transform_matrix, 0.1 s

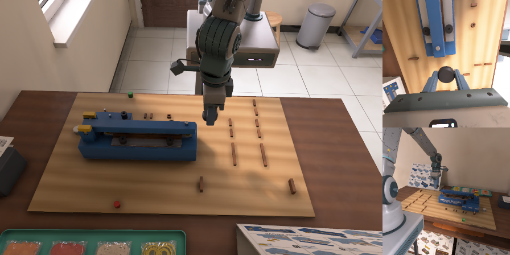R 526 -63 150, 0 0 -100, -100 1 0, 41. Base. Camera 978 -125 646, -63 2 -77, 0 100 3
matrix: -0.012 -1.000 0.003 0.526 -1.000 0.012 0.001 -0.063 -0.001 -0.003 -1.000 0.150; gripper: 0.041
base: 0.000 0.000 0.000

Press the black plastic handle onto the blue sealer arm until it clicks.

matrix: -0.011 -1.000 0.003 0.535 -1.000 0.011 -0.001 -0.103 0.001 -0.003 -1.000 0.168; gripper: 0.031
